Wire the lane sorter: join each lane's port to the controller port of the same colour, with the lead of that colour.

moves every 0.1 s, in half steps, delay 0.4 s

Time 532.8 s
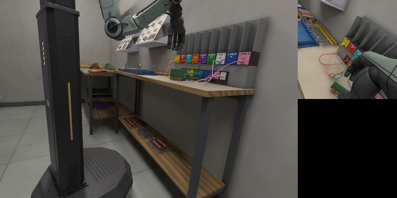C513 R534465478491599507555499583046t519524648i527589650m505589650r484589645e454453458

hold
hold
hold
hold
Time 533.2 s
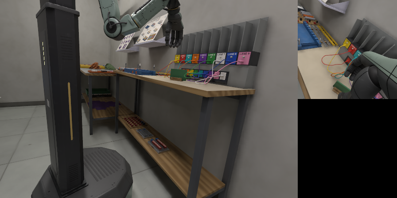C513 R532463477490599507555500583046t519524648i527589650m505589650r484589645e454453458

hold
hold
hold
hold
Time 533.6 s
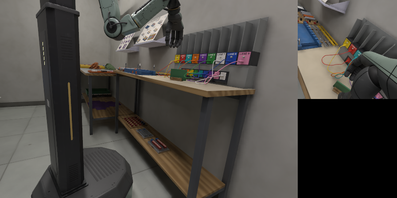C513 R532463477490599507555500583046t519524648i527589650m505589650r484589645e454453458

hold
hold
hold
hold
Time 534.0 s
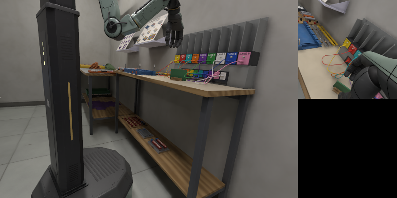C513 R532463477490599507555500583046t519524648i527589650m505589650r484589645e454453458

done
